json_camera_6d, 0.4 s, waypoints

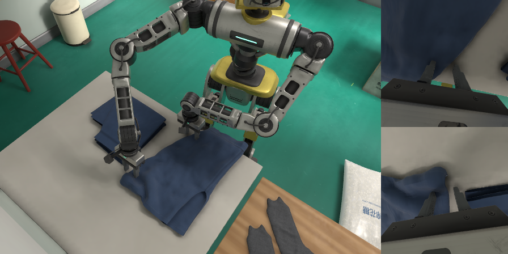R -236 176 1128, -8 72 68, -80 -46 39, 43. L 6 31 1234, 4 60 80, -80 -46 38, 42. Base. Camera 1052, 2 -57 -82
{"right": {"position": [-0.236, 0.176, 1.128], "rotation": [-0.593, 0.516, -0.618, -0.801, -0.458, 0.387], "gripper": 0.043}, "left": {"position": [0.006, 0.031, 1.234], "rotation": [-0.600, 0.650, -0.465, -0.799, -0.462, 0.385], "gripper": 0.042}, "base": [0.000, 0.000, 0.000]}

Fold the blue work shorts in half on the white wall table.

{"right": {"position": [-0.236, 0.178, 1.131], "rotation": [-0.594, 0.515, -0.618, -0.800, -0.458, 0.387], "gripper": 0.043}, "left": {"position": [0.006, 0.034, 1.238], "rotation": [-0.600, 0.651, -0.465, -0.799, -0.462, 0.385], "gripper": 0.042}, "base": [0.000, 0.000, 0.000]}
